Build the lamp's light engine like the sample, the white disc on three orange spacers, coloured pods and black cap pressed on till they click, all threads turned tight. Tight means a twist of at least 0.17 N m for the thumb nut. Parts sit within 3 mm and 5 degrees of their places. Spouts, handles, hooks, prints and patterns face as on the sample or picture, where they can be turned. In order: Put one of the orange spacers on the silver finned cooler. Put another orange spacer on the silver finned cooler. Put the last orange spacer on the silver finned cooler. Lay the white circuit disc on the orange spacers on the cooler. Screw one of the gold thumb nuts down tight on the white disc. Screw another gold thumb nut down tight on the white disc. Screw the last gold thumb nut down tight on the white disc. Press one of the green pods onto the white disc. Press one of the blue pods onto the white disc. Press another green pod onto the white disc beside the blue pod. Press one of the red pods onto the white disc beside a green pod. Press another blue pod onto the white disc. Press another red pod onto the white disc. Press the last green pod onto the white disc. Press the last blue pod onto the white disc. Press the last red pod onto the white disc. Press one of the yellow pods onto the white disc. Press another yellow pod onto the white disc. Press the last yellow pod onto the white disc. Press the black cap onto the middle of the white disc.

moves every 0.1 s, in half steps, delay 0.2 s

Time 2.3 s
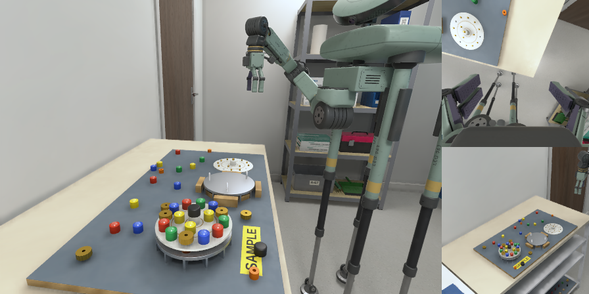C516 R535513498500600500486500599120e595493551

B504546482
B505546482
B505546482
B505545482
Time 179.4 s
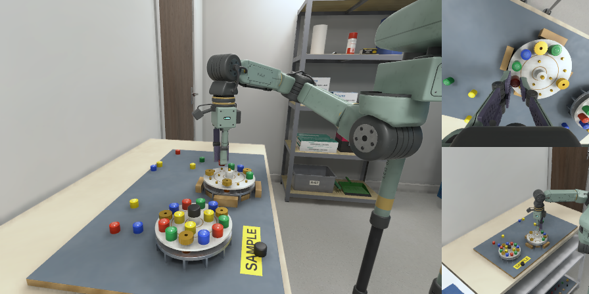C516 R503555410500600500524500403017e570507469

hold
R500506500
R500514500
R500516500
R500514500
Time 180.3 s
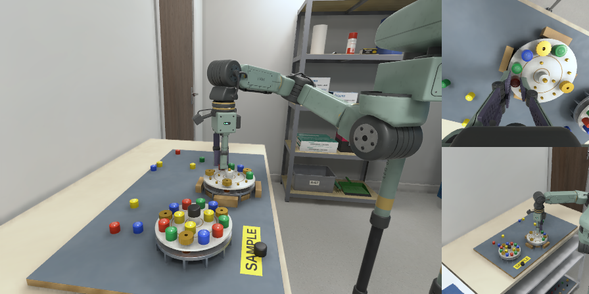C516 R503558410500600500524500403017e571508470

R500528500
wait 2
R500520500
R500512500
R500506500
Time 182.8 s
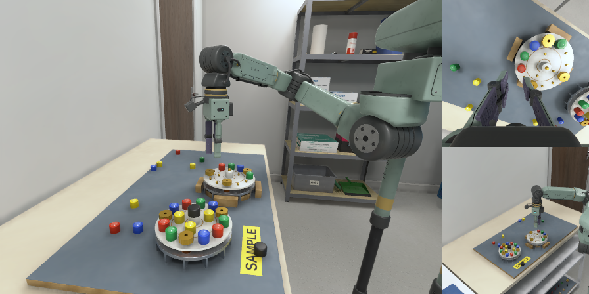C516 R493548414500600499539499408028e565506466

R400516536501454502500
R400524536501454502500
R401528537501456502500
R402534537501456502500
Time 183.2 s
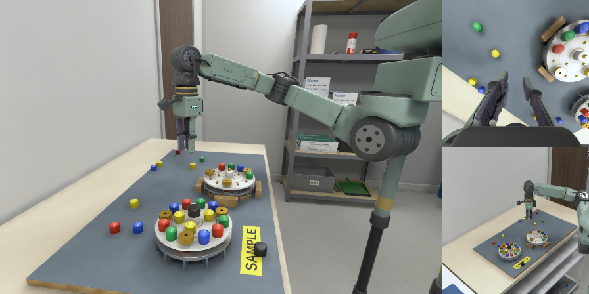C516 R472551421501600499567499426028e551510460

R406536535502458504500
R415538531502462504500
R433536525502470504500
R458530514501480502500
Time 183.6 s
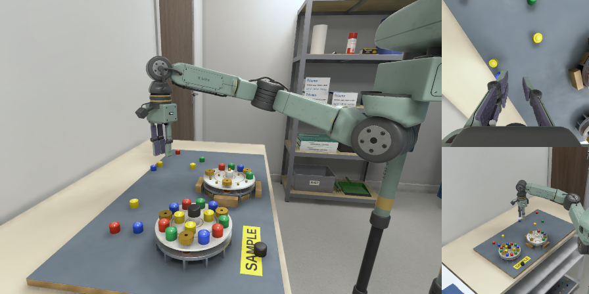C516 R452558429501600499586499449028e538514450

R479526507
R493518503
R498512501
R500506500501500502500
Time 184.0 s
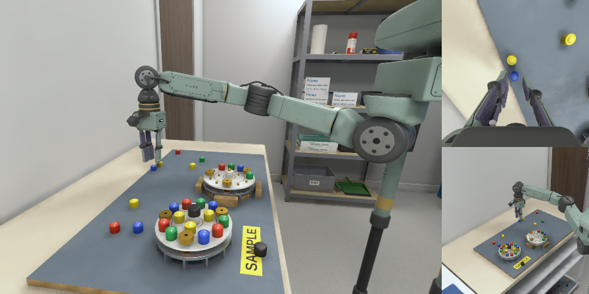C516 R447563431501600499590499457028e534517447

hold
hold
hold
R498512501
R498524501
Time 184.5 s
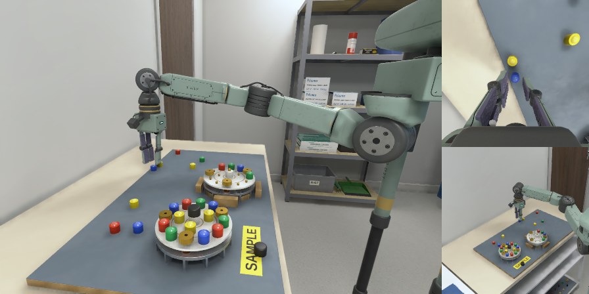C516 R447564431500600500590500457028e534517447

R500526500
R500518500
hold
hold
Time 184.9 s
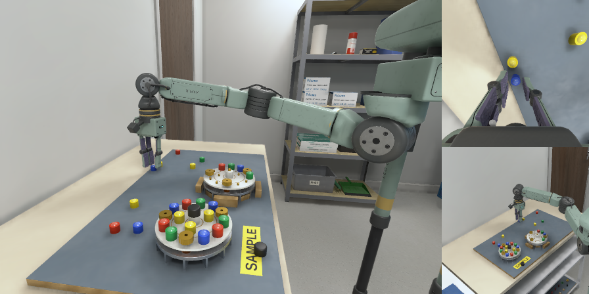C516 R446568431500600500590500457028e534520448

R500500500
hold
R500500500500500500472
hold
hold
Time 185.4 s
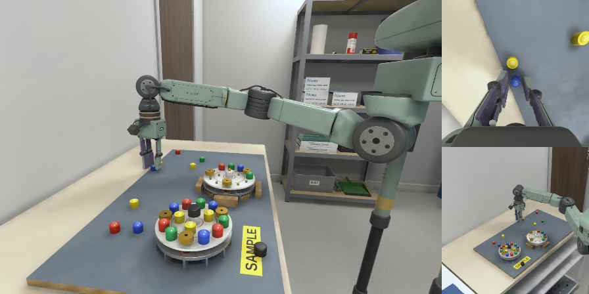C516 R446569431500600500590500457026e534520448

hold
hold
hold
hold
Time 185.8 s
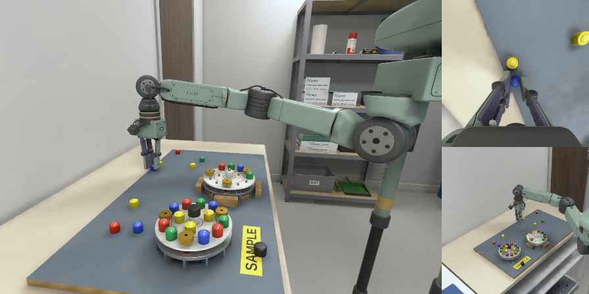C516 R446569431500600500590500457017e534520448

hold
R507484497
R517466490
R545452478500504500500
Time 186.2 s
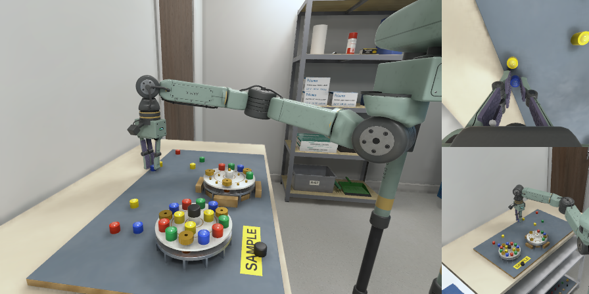C516 R447568431500600500590500457017e535519448

R571448467500506500500
R587452459500508500500e555464541
R595458453499510498500e560454537
R595470453498510496500e558462531
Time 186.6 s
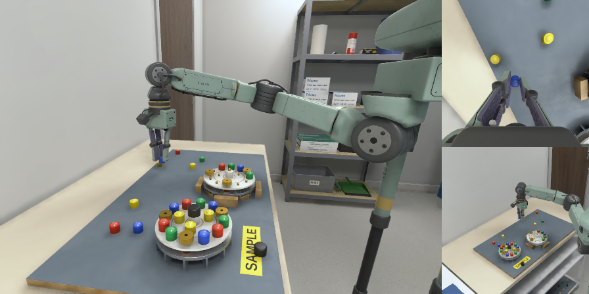C516 R460557424499600501589502454017e544513456

R599474452498508496500
R599480452499508498500
R599484452499510498500
R590494456498510496500
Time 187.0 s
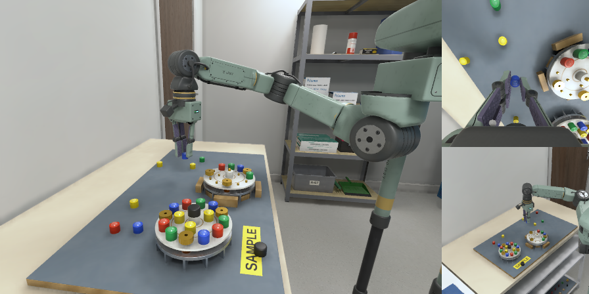C516 R478552415499600501586501449017e553507461

R577506462498508496500
R549516476
R523520488
R507518495
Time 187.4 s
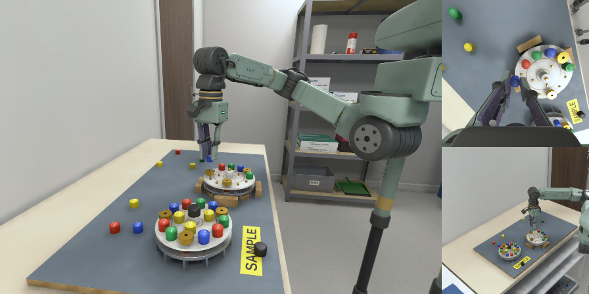C516 R497552406500600501583501444017e564504465

R502514499
R500506500
hold
hold
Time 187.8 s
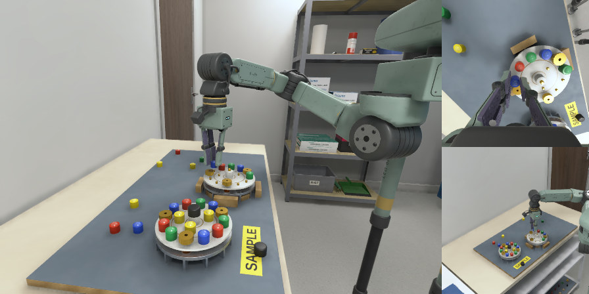C516 R498555406500600500583500444017e564506466

R500508500
R500514500
R500516500
R500514500
R500514500
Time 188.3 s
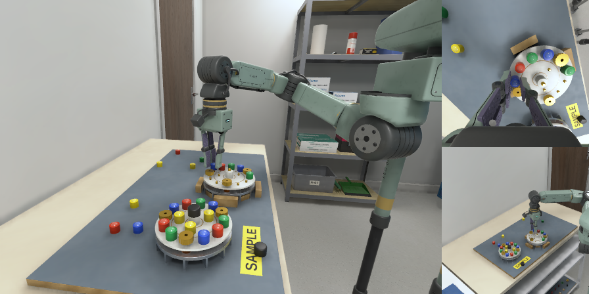C516 R498557406500600500583500444017e564507466

R500516500
R500522500
R500526500
R500528500
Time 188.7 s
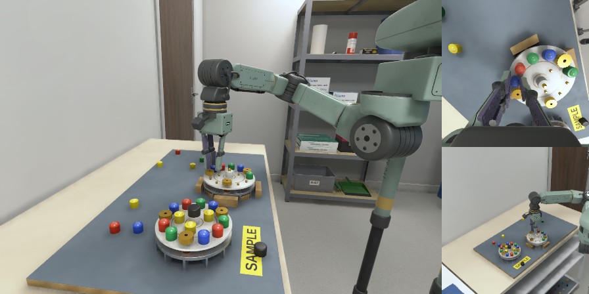C516 R498558406500600500583500444017e564507467

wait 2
R500520500
R500512500
R500506500
R500500500500500500500
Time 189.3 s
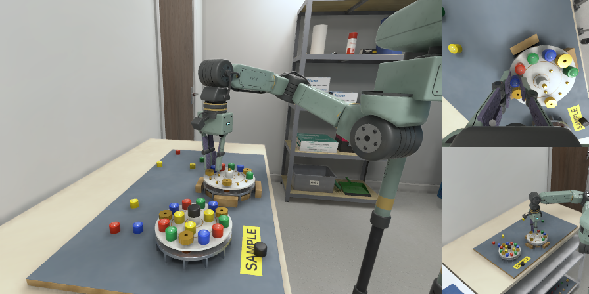C516 R498558406500600500583501444017e564507467

R500498500
hold
hold
R500498500500500500511
hold
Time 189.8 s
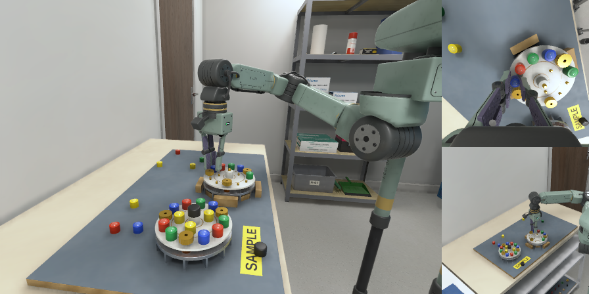C516 R498558406500600500583500444017e564507467

hold
hold
hold
hold
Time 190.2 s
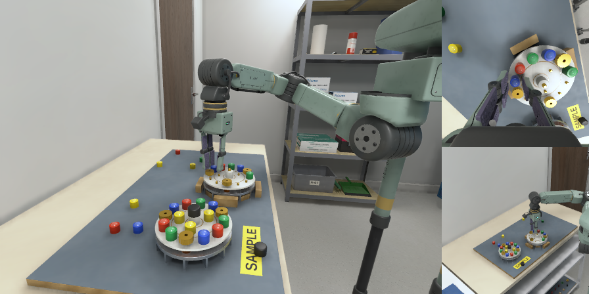C516 R498558406500600500583500444028e564507467

R497486497
R491470489500498500500
R473462468500492500500
R455464448500488500500
R441476430500484500500
